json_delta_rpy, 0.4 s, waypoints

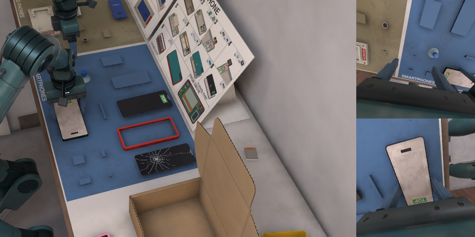R 335 21 13, 0 -1 -100, -100 0 0, 75. L 390 222 93, -1 0 -100, 3 -100 0, 86. Base. Camera 210 -1015 1151, 28 60 -75, 94 -35 8

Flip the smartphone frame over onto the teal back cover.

{"right": {"position": {"x": -0.1, "y": -0.1, "z": 0.5}, "rotation": {"roll": 0.0, "pitch": 0.2, "yaw": 0.0}, "grip": 0.80}, "left": {"position": {"x": 0.7, "y": 0.7, "z": 0.1}, "rotation": {"roll": -0.3, "pitch": 0.2, "yaw": 0.3}}, "base": {"forward": -0.6, "left": -0.1, "turn_left": 0.0}}
